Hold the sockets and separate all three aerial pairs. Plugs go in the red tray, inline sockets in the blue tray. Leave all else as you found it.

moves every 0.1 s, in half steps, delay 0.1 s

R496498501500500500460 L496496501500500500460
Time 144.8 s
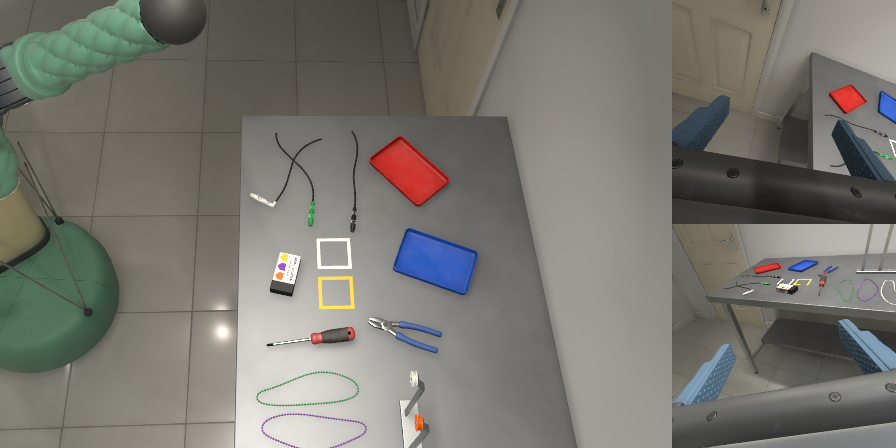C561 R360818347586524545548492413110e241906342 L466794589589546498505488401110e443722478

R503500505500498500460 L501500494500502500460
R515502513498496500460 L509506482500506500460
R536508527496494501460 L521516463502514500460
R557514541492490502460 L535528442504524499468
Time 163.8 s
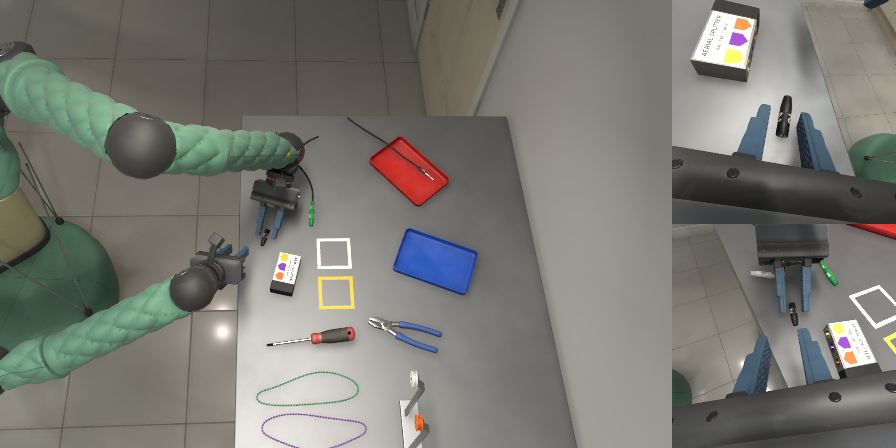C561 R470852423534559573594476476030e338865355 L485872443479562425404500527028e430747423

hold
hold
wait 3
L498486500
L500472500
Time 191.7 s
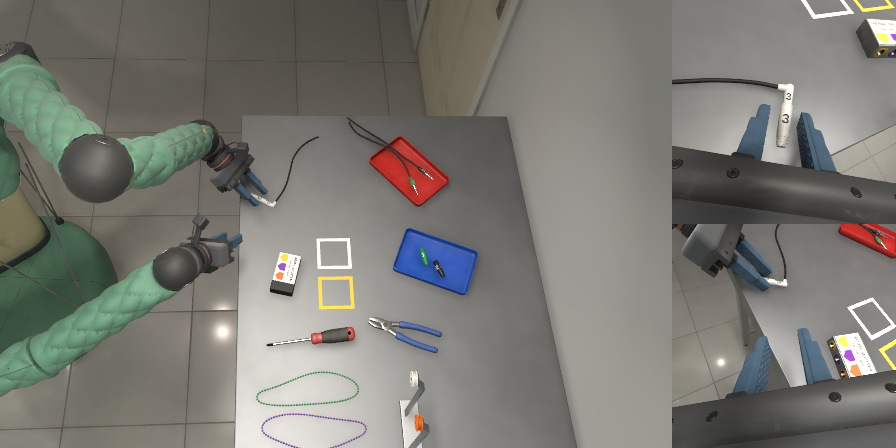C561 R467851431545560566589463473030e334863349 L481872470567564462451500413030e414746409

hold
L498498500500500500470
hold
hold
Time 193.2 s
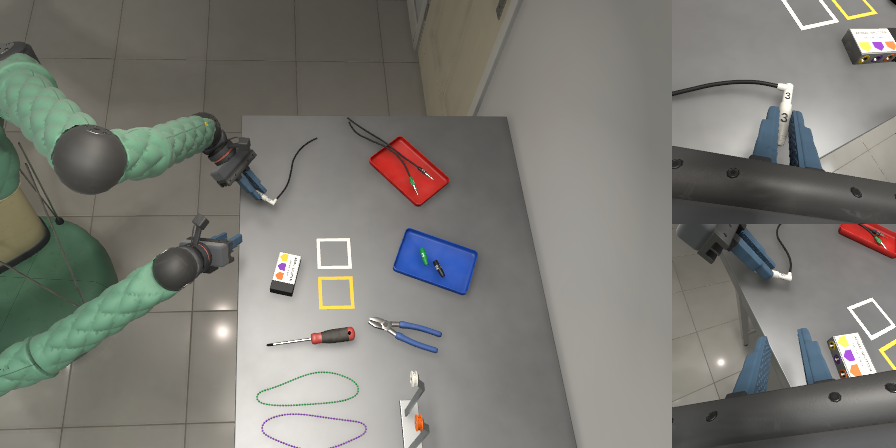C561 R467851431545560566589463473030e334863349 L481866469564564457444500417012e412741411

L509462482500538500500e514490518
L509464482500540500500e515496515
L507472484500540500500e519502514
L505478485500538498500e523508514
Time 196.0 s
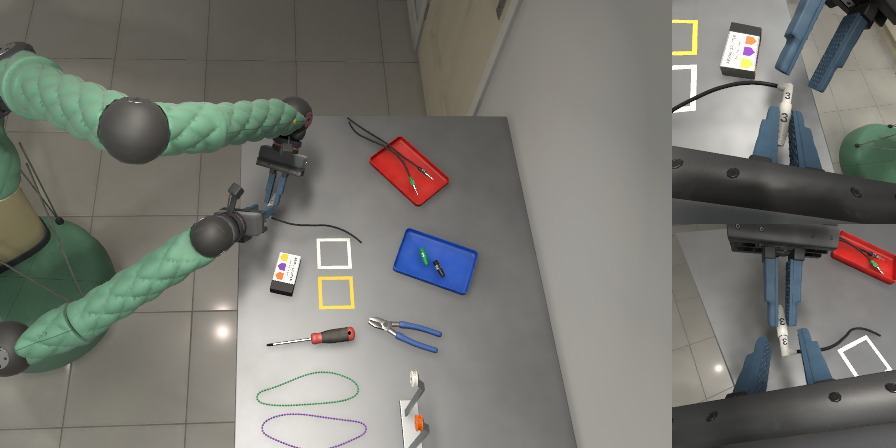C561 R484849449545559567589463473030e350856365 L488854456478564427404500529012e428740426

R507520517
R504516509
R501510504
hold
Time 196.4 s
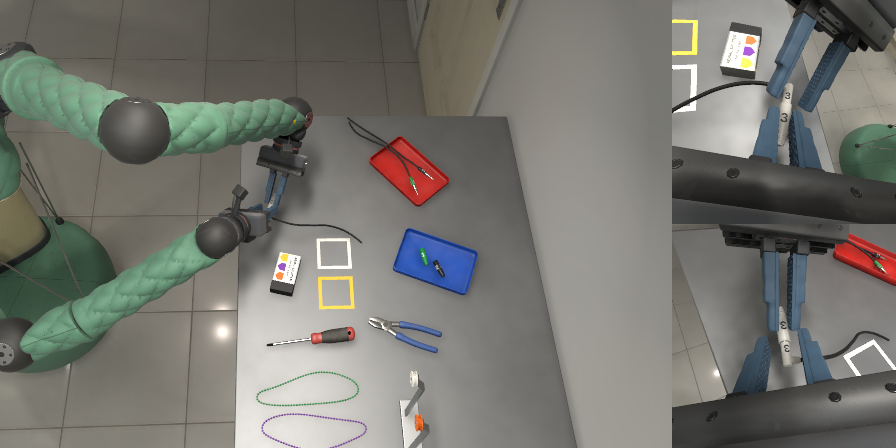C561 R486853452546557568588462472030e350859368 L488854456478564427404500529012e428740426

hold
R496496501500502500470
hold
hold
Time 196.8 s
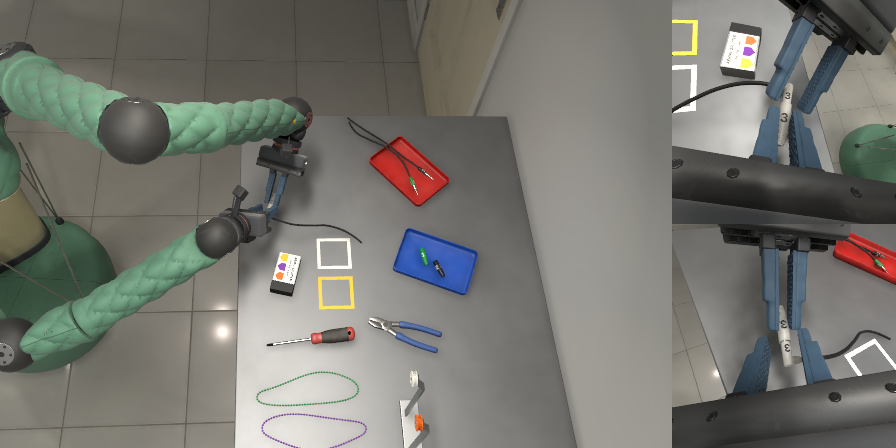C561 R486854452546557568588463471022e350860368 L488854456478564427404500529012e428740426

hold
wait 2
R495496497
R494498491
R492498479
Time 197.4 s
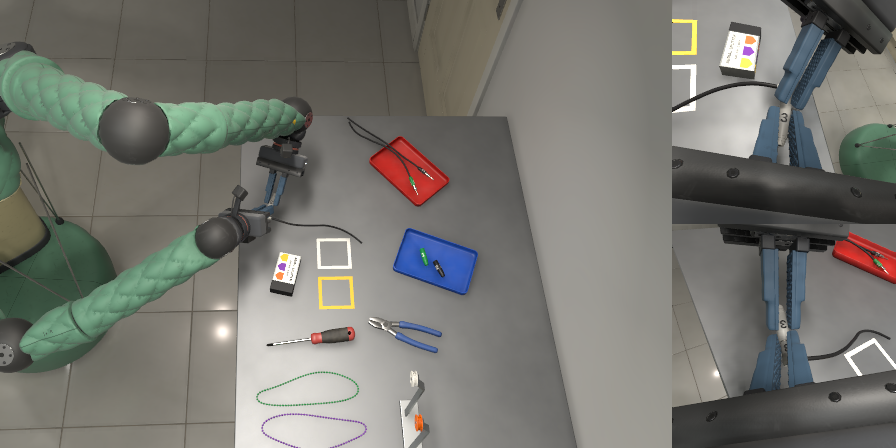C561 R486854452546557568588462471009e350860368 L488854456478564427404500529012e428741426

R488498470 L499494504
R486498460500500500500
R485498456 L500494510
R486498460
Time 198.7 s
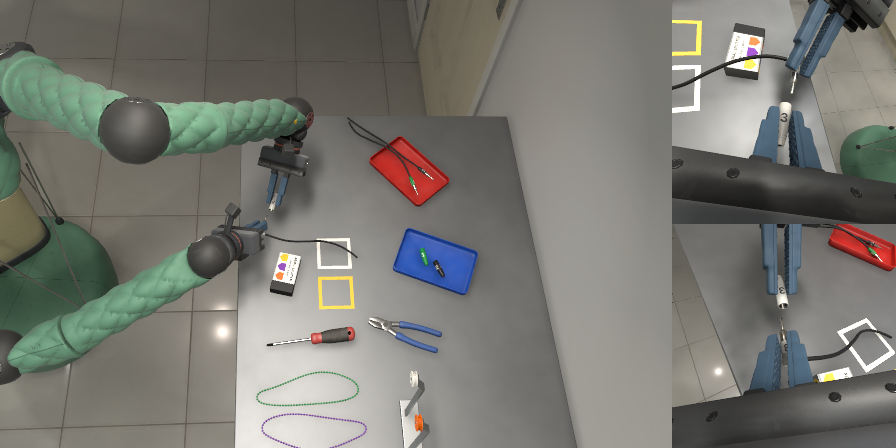C561 R483854441546557568589463471009e345861361 L490854455479564426404500527012e428741426

R499502504501500506500 L579502478498480498500
R500502508502500510500 L599500474498476498500
R500504508502500512500 L609498472498472498500
R500506508503498514500 L614496469495470497500
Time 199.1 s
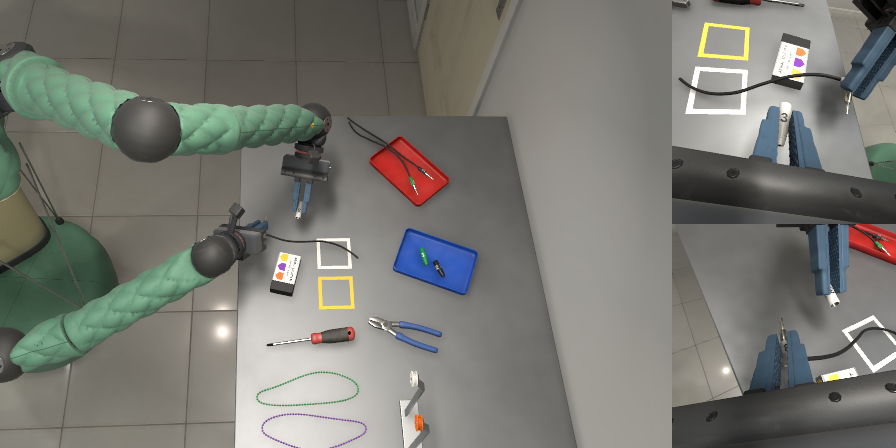C561 R484855442542559569590469471009e346860362 L508855450490563423401500513012e432743429

R500508508503498514500e520496529 L610496470495470497500
R500508510503500516500 L612494469498470498500
R500510512504500518500 L614494471498470498500e535536520
R500508512504500518500 L613496471497470496500e537540521
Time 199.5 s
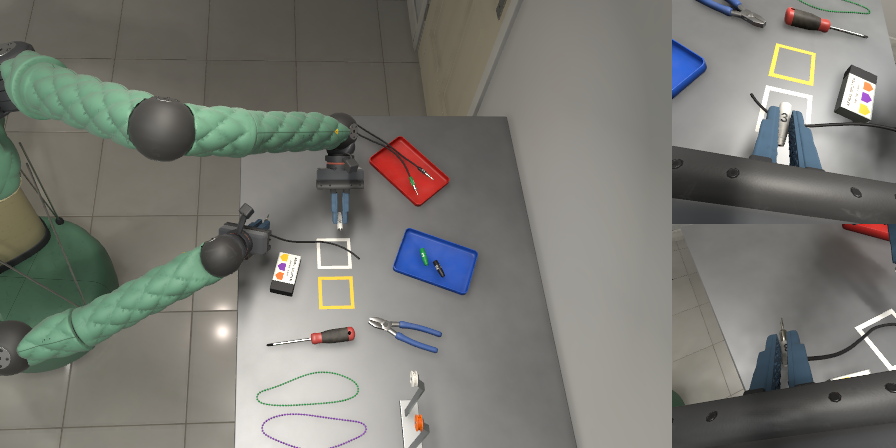C561 R484858444535561571594480471009e349859366 L533855444506561421400501493012e438747433

R500508512503500516500 L613496471495468497500
R500512508503500514500 L611496472496470499500
R500514508503500514500 L614494471498470498500
R499518506502500512500 L613494473497470496500
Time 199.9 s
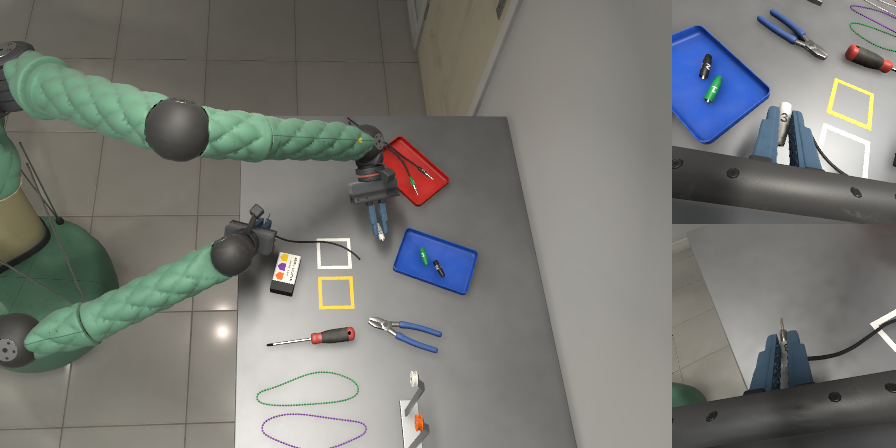C561 R485861446528563572595492471009e352857369 L557855437523559423404500472012e444753437

R499518506502498510500 L614494471497468496500
R499520506502500508500 L611498474495468497500e541570522
R497518507501500506500 L609502474495470497500e542576526
R496518503 L604512477498472498500e544590526
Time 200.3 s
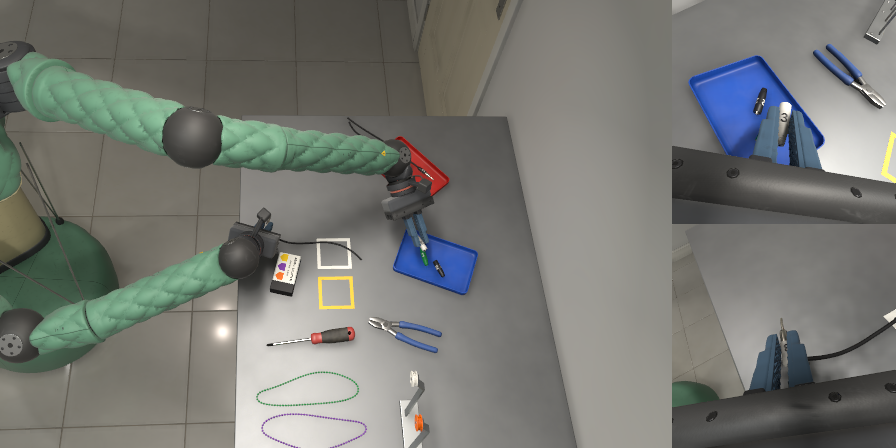C561 R486866448523564573596499471009e354857372 L582856431540557428412500452012e449762440

R498516500 L596524479498474498500e544606524
R498514500 L576540483498478498500e535622511
R496510501 L553548487497484496500e528620507
R496504501 L527546491
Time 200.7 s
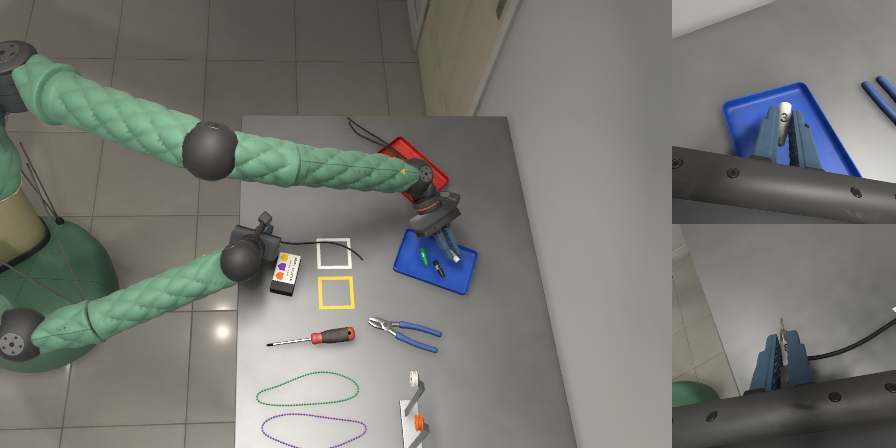C561 R486870448522564574596500471009e353859373 L601863427551556435421499438012e456778443

R496500499 L506536499500496498500
R496498501 L496520503
R496498501500500500513 L496506501500500500512
hold
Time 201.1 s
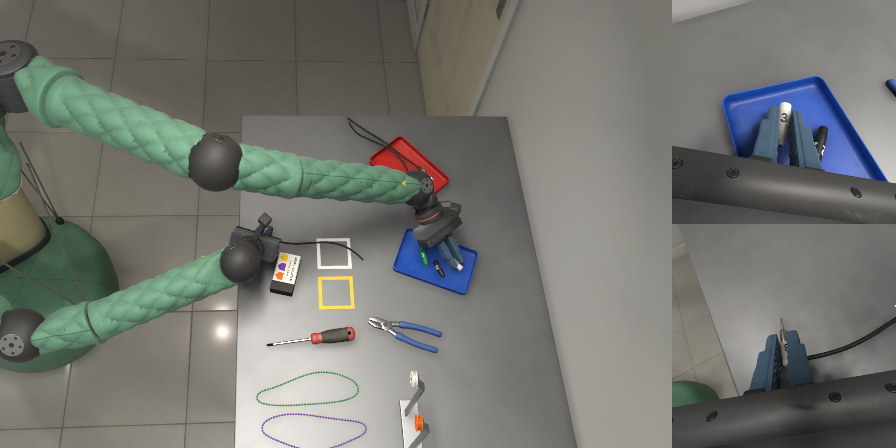C561 R485871448522564574596500471009e353860373 L603870426553555436423500436012e457787442

L496498501
hold
hold
hold
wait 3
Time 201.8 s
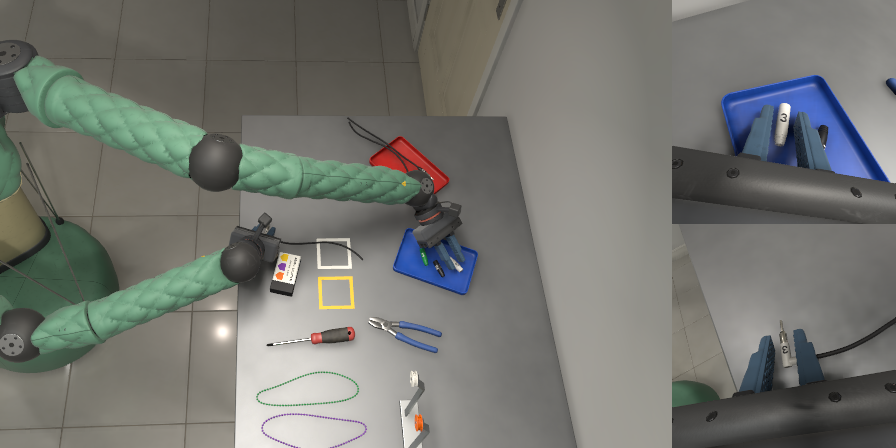C561 R485871448522564574596500471022e353860373 L603870426553556436423500436024e458788443

L496494501
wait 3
R498486500 L494484501
R495474497 L490472502
R485456489 L476456503502504500500
R474444475 L456446507502510500500
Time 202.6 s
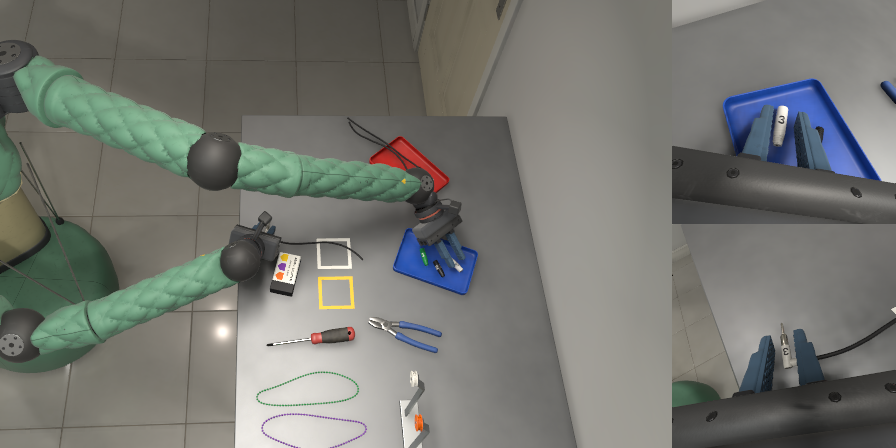C561 R485868447522564574596500471022e353859373 L602867426553556436423500437024e457785442

R459438457 L431444510502516500500
R445442442500500500508 L411452516502520500506
R437450431e465502450 L397468517502524502500e481466487
R434456424e461506447 L388482521502528502500e484468489
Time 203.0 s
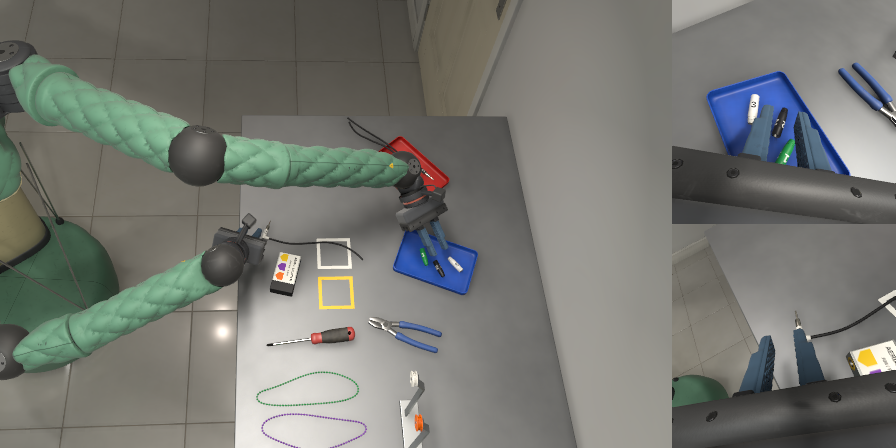C561 R476856437523564573596500471022e349856363 L587857429545556431416501446028e451773436

R434462428e459506449 L382492524502530502500e483476487
R442462436e465500456 L382498522502530502500e485484485
R455470450e475498468 L378498523503530504500
R469478467e486498482 L378498523503530504500
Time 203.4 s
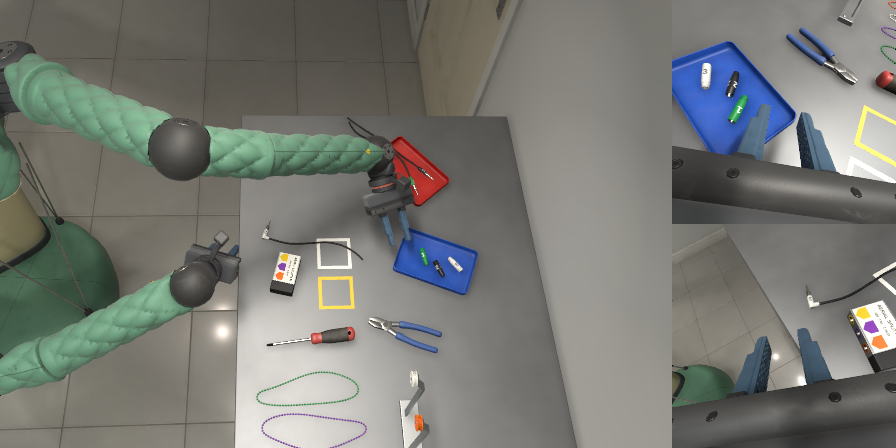C561 R464849423523564573596500471030e338858350 L563856433530558424407502464030e445762432

R483488485 L378500524504530501500
L378500524502532502500
R498498500 L380498524502532502500
L380498524502530502500
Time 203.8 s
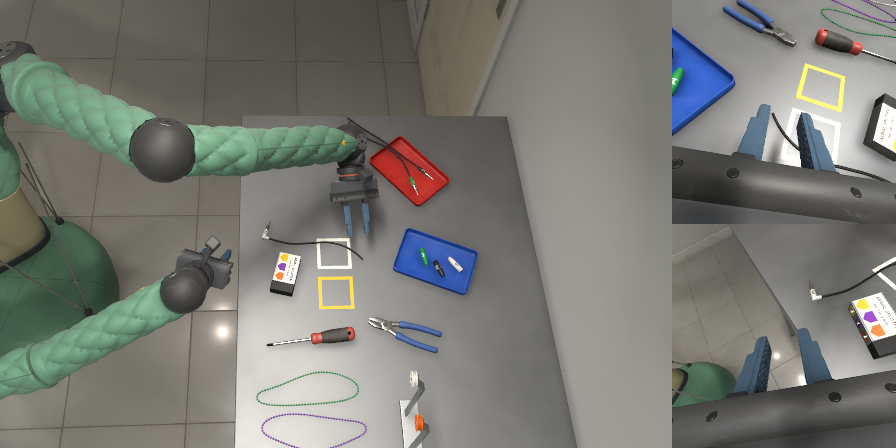C561 R461847420522564574596500471030e335857347 L538856438513559421401502485030e438756427

L376498523502530502500e479498478
R496496501 L376498525504530501500e482500479
R496496501 L377500527504530501500
L382504524502530502500
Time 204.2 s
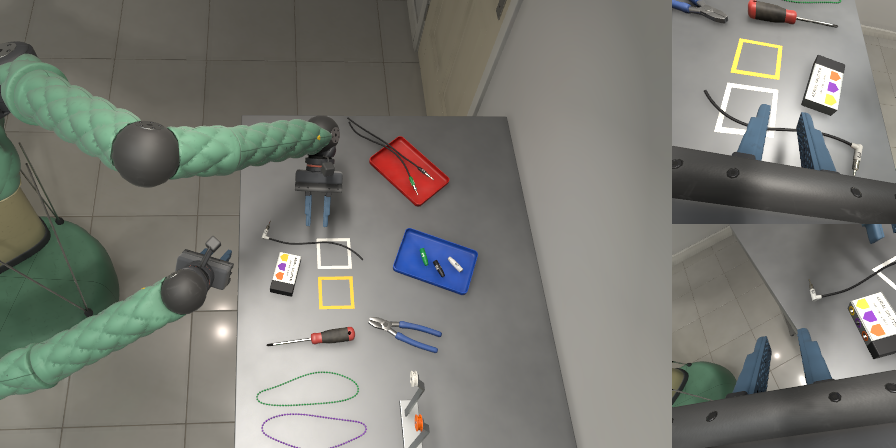C561 R461847419522564574596500471030e336857347 L513856443497561421400502506030e432752422

L388514523503530504500
L396520523503526504500e492520479
L422520518502520502500e500500500
L445518513502514502500e510488518
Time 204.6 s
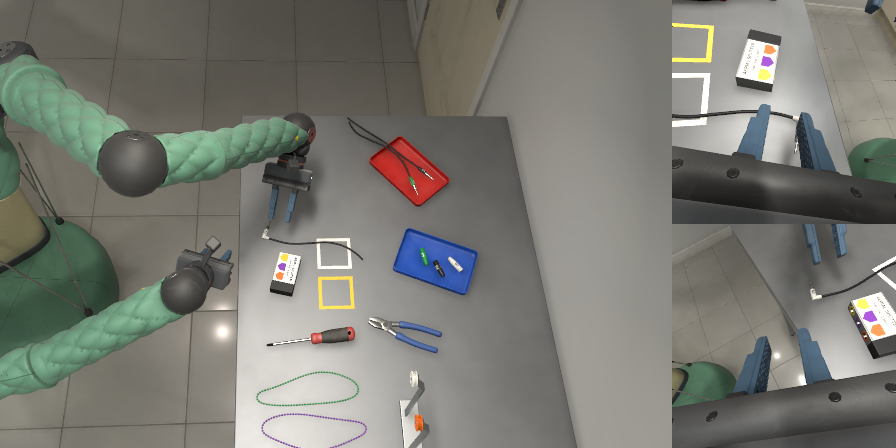C561 R461847419522564574596500471030e336857347 L491859448482563424403501524030e427752417

L469512508500508502500e514494518
L489504504
L496500501
hold
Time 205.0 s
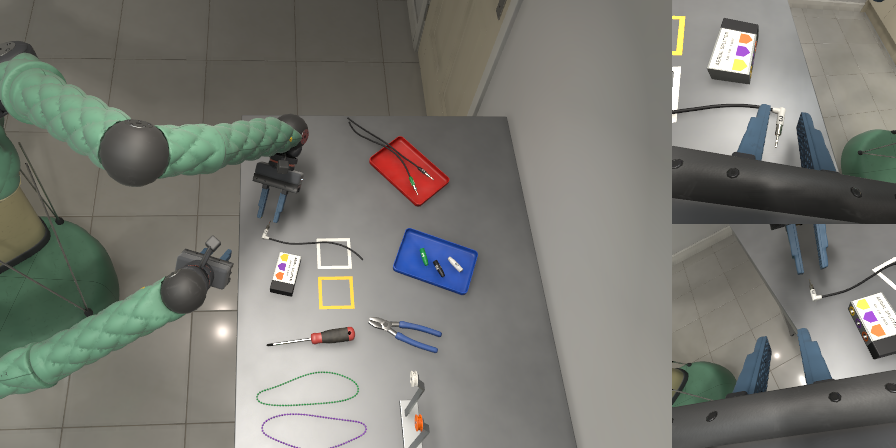C561 R461847420522564574596500471030e336857347 L486862449478562425404500528030e428748420

hold
hold
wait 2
L498498500
hold
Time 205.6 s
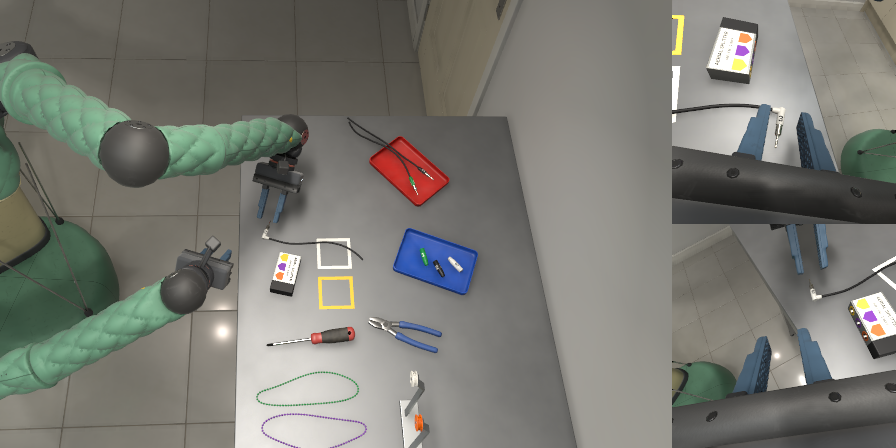C561 R461847419522564574596500471030e336857347 L486862449478562425404500529030e428749420

L498498500
hold
L498496500
hold
L498500498
L495508495
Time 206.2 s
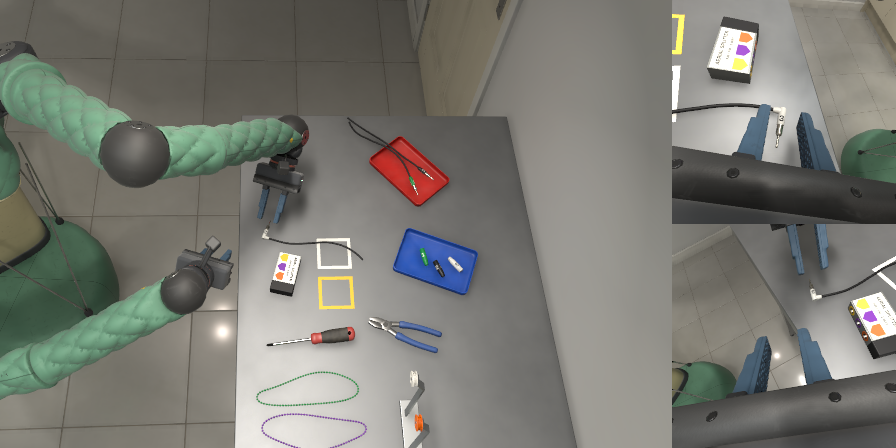C561 R461847419522564574596500471030e336857347 L486862449478563425404500529030e428749420

L494518491
L493530485
L493534485
L494528489
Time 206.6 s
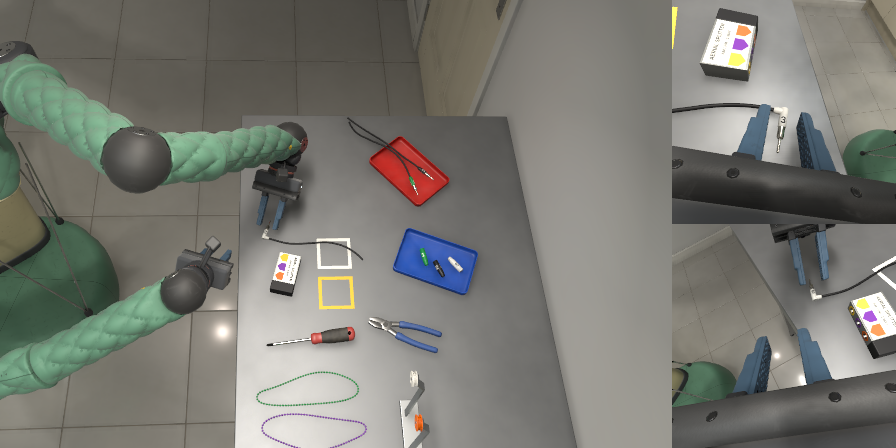C561 R461847419522564574596500471030e336857347 L485868446478563425404500529030e428752418

L495516497
L496508501
hold
hold
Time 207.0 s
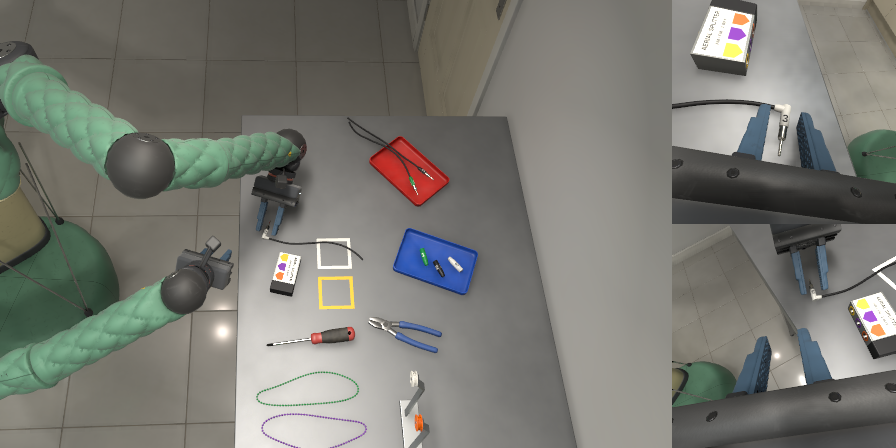C561 R461847419522564574596500471030e336857347 L485872445478562425404500529030e429755418

L496496499500500498470
hold
L498496500
hold
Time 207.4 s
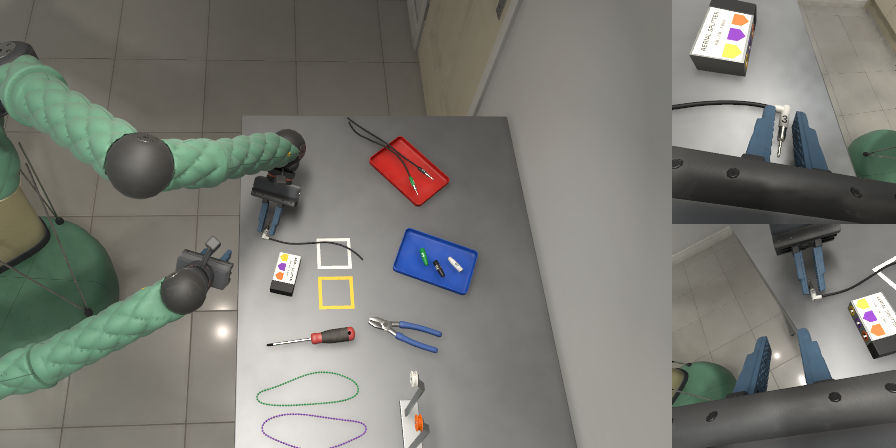C561 R461847419522564574596500471030e336857347 L485872445478562425404501529010e429755418

hold
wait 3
L496486501
L496472501
L498450500
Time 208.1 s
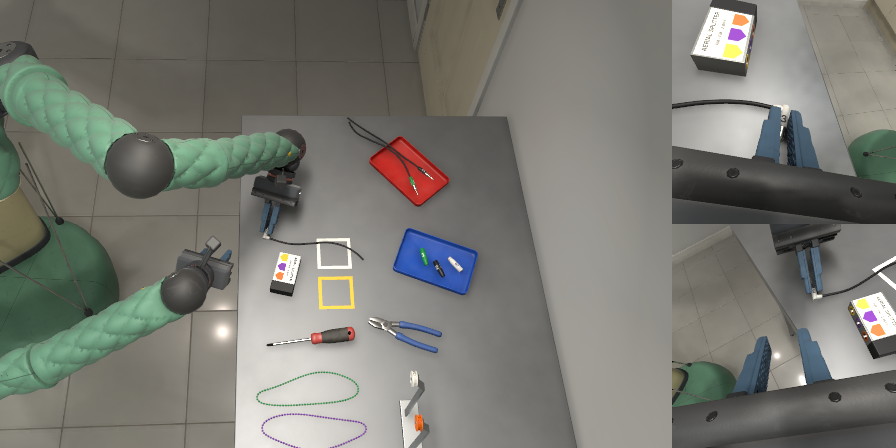C561 R461847419522564574596500471030e336857347 L485871445478562425404501529009e429754418

L500430502
L506416507
L515410513500496500500
L531408522500492500500
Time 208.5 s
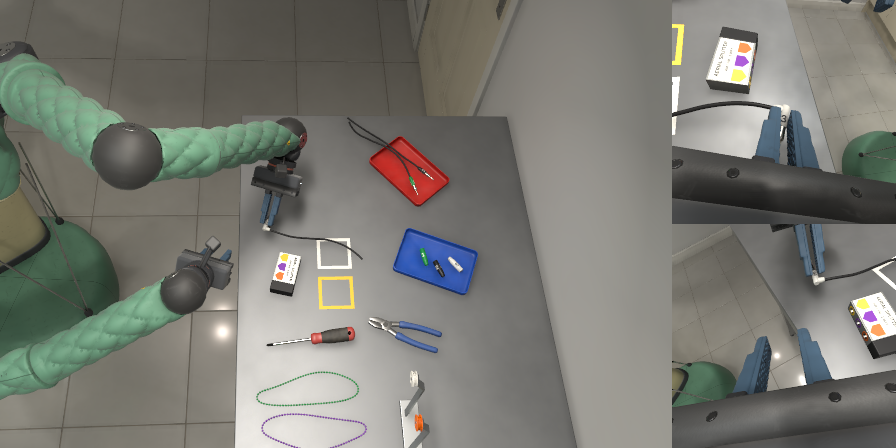C561 R461847419522564574596500471030e336857347 L485858446478563425404501528009e424746418

L545410530498490500500e509442555
L559422539498486500500e524436581
L571436547498482500500e533460573
L580460551498480500500
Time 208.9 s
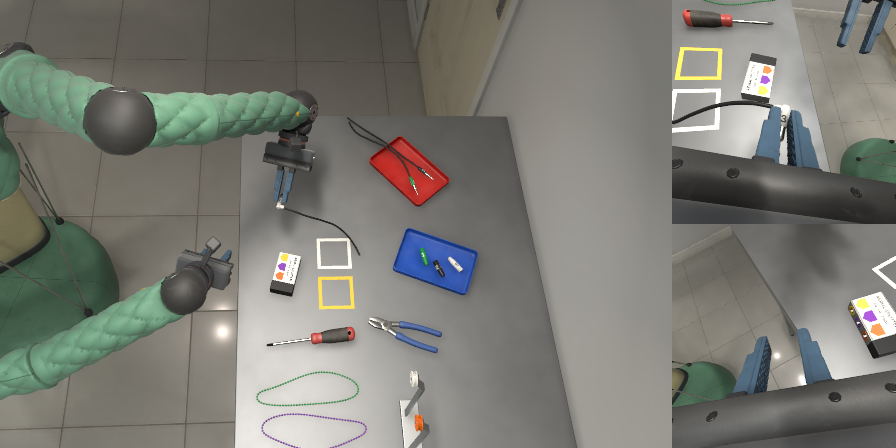C561 R461847419522564574596500471030e336857347 L495841452484562423402500521009e424732429

L588480554498480498500
L595492558498478498500
L596496562498476498500
L597496564498476498500
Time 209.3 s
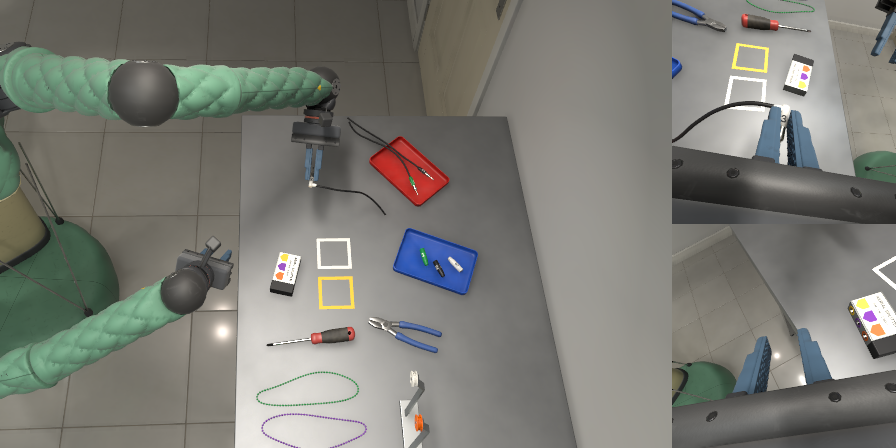C561 R461847419522564574596500471030e336857347 L514836463495561421400500507009e434732441

L595494565498476498500
L594496563498476498500
L594498563498476498500
L594502561498478498500
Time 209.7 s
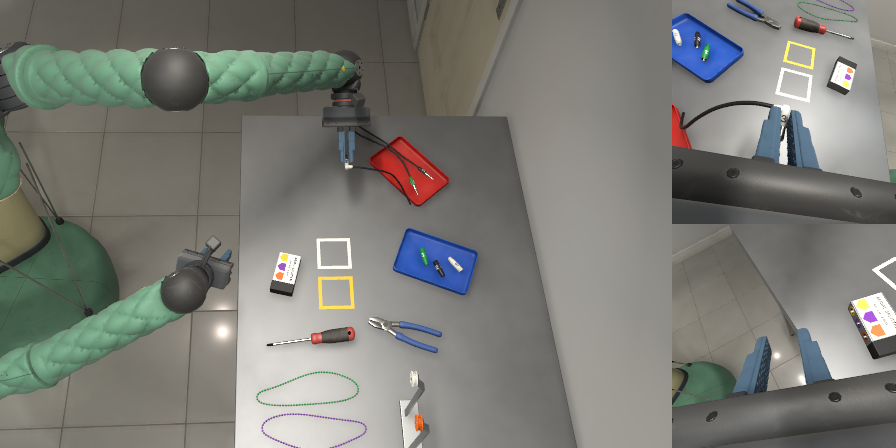C561 R461847420522564574596500471030e335857347 L535835477508560420401500490009e444737453

L591508559497478496500
L582528555498478498500
L573546549498480498500e554578544
L561564541498484498500e552590536
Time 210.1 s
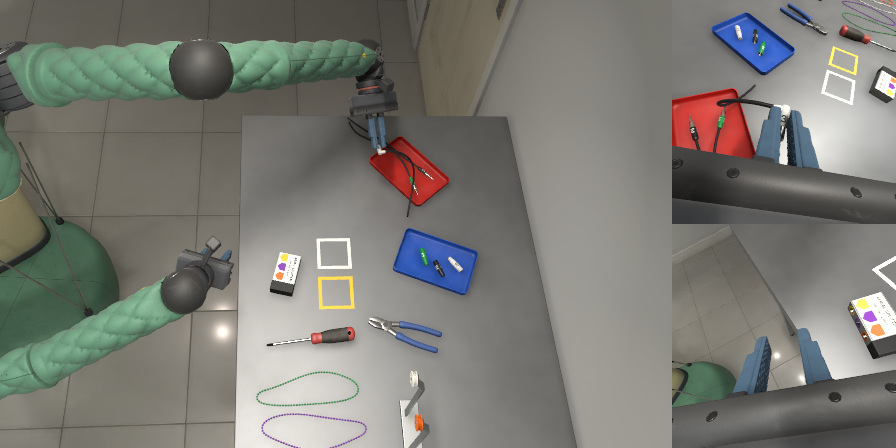C561 R461847419522564574596500471030e335857346 L555839489520558421403500475009e454744466

L547578531500488498500
L531584520500492498500
L515582511500494498500
L503574505
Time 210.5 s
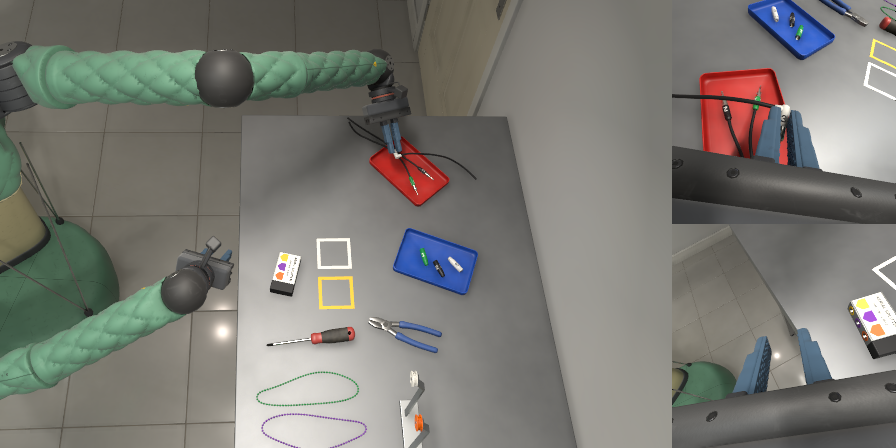C561 R461847419522564574596500471030e335858346 L566855496527557423406500467009e462759473

L498562502
L496540501
L496522499
L496508499
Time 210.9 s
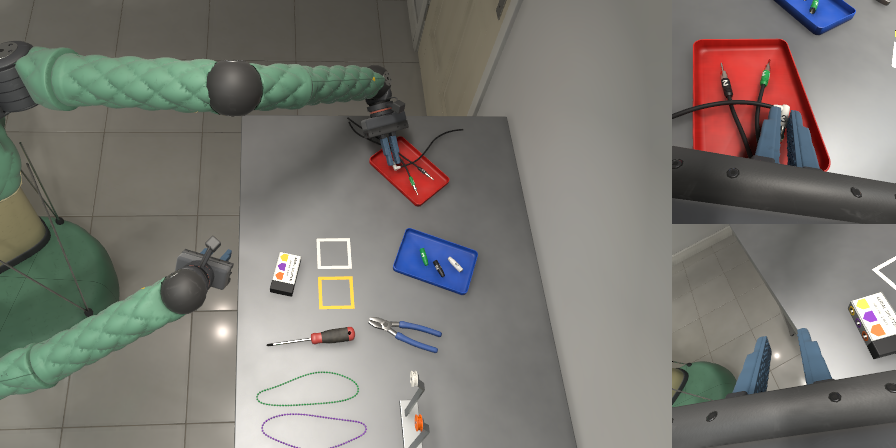C561 R461847419522564574596500471030e335858346 L567869497529557423406500465009e466767474

L496502501500500500513
hold
hold
hold
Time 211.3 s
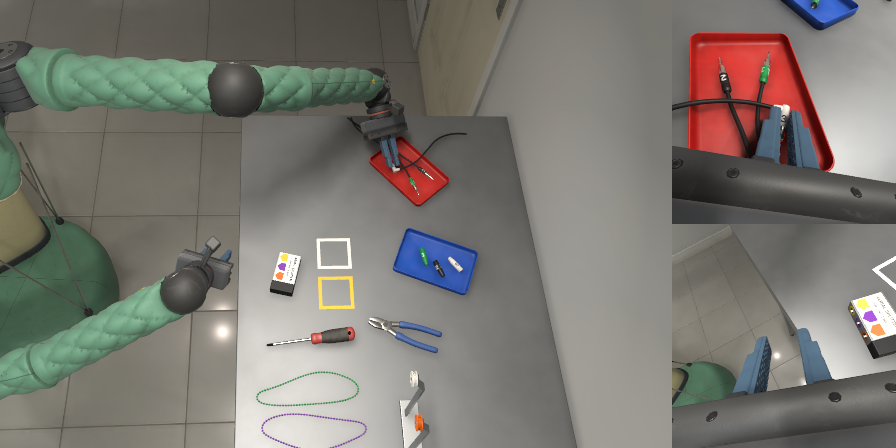C561 R461847419522564574596500471030e335858346 L567870497529557423406500465014e466769475

hold
hold
hold
hold
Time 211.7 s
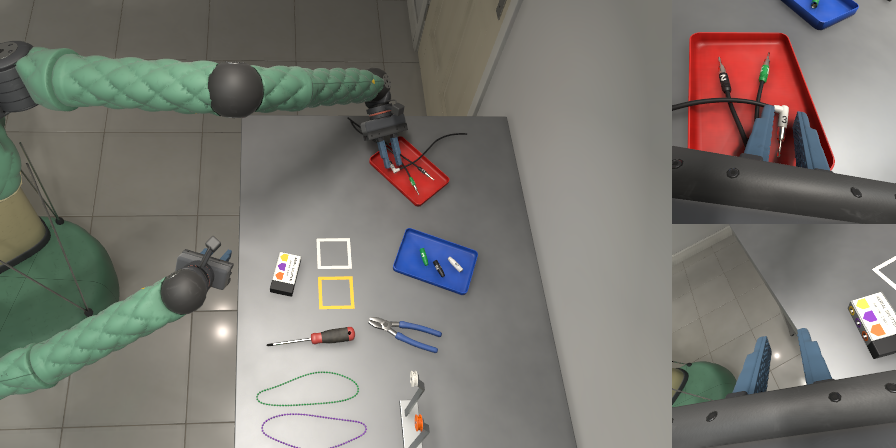C561 R461847419522564574596500471030e335858346 L567870497529557423406500465022e466769475

hold
L496484501
L494472501
L481452506
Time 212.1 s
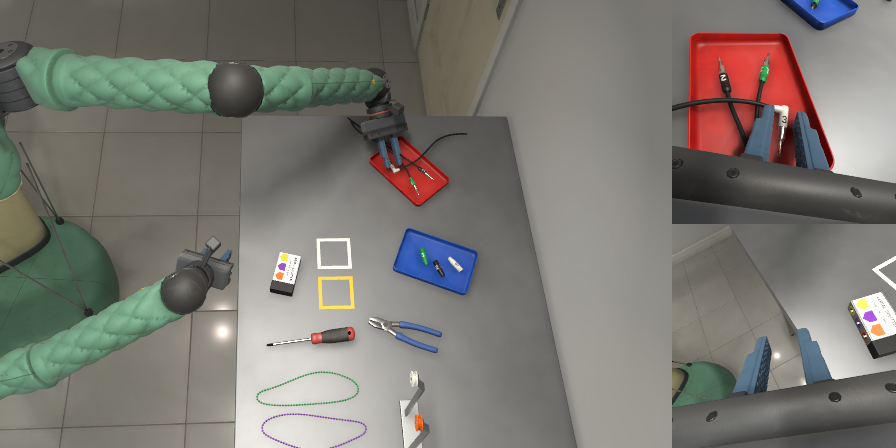C561 R461847419522564574596500471030e335858346 L567870497529557423406500465022e466768474

R496496501500500500540 L465438511500500500540
R496496501500500500540 L447430519500500500540
R496496501500500500540 L430428528500500500540
R496496501500500500540 L420430530500502500540
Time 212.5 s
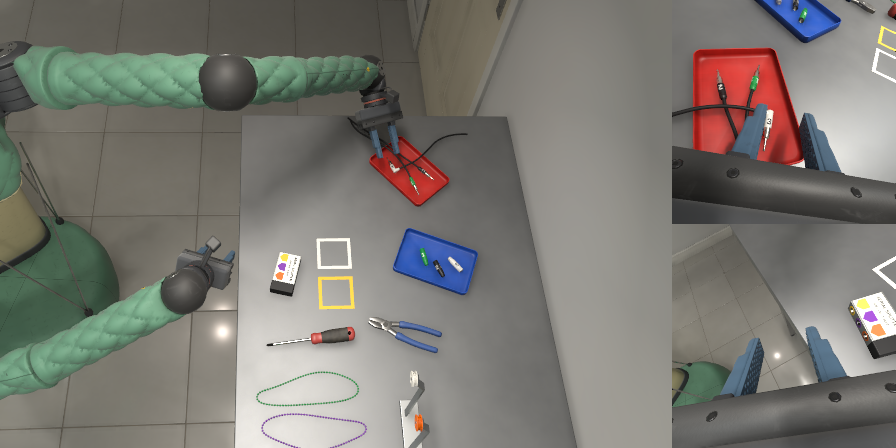C561 R461847419522564574596500471057e335858346 L561859500529557423406500465047e462759472

R498496500500500500535 L422436530500502500540
L435446523500500500525
L453462518
L473478509
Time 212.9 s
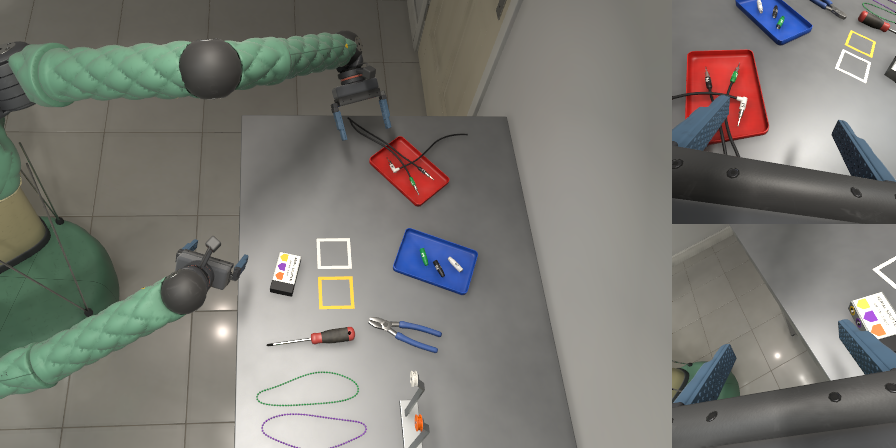C561 R461847419522564574596500471110e335857346 L545845505530557423406501465110e456746469

L489490504
L496494501
hold
hold
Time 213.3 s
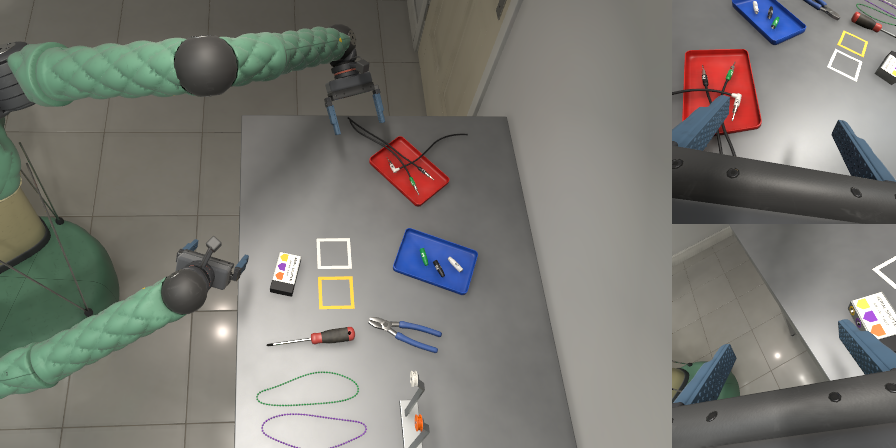C561 R461847419522564574596500471110e336857347 L542843507529557423406501465110e454744468

hold
hold
hold
hold
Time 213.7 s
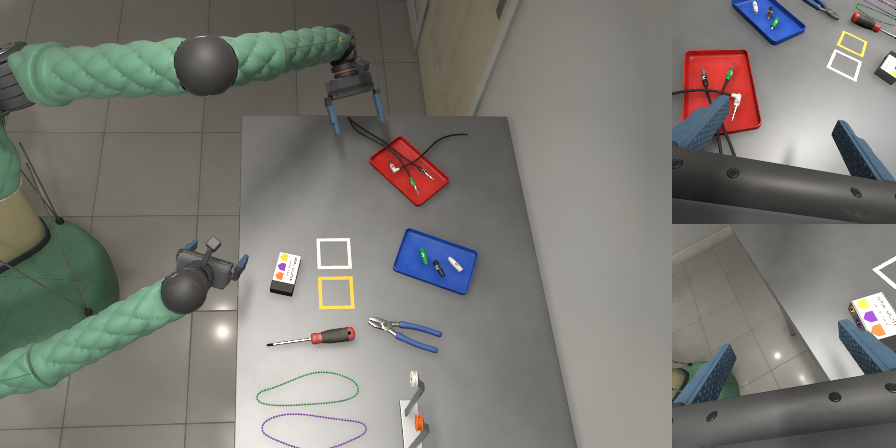C561 R461847419522564574596500471110e335857346 L542843507529557423406501465110e454744468

hold
hold
hold
hold
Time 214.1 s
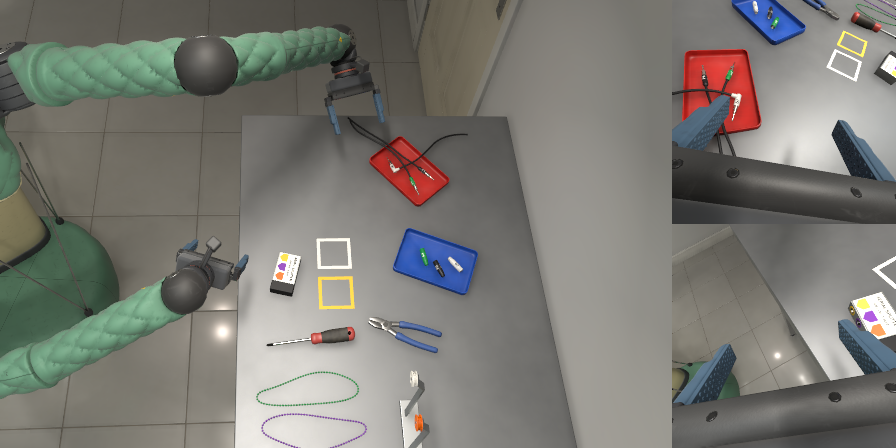C561 R461847419522564574596500471110e335857346 L542843507529557423406500465110e454744468

done
